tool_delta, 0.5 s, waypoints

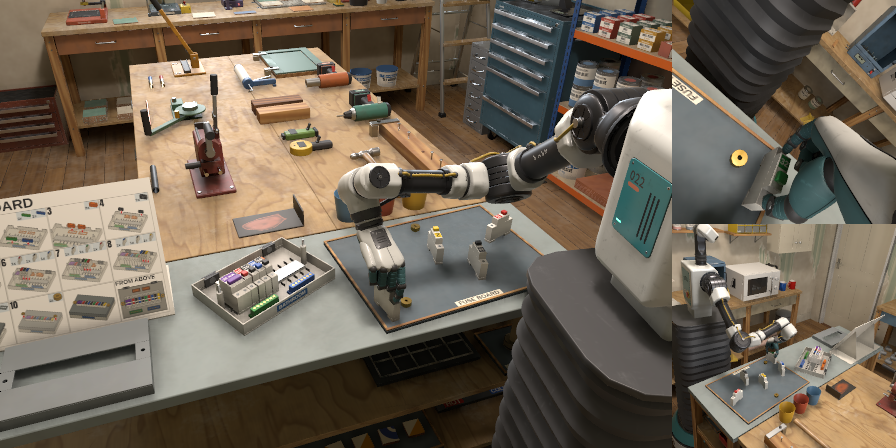R 103 740 924, 0 100 0, 45 0 -89, 37, tips 15 11 124, 15 82 125, 7 43 74, -10 40 66, -21 39 59. Base. Camera 812, 0 53 85, 100 1 0

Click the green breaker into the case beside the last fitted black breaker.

R500500500500500500475t500509500i500489500m500501499r500500500l500500500 B500500500
